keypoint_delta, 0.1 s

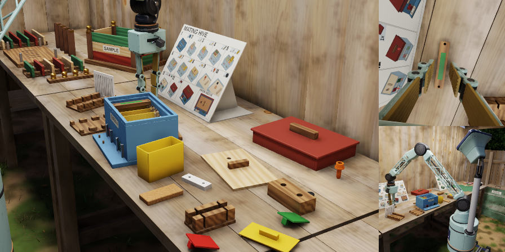R -158 592 1867, 0 100 0, -78 0 -62, 38. Base. Camera 634, 0 37 93, 100 0 0

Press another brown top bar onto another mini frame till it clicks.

R501510501500500500500500500 B500500500
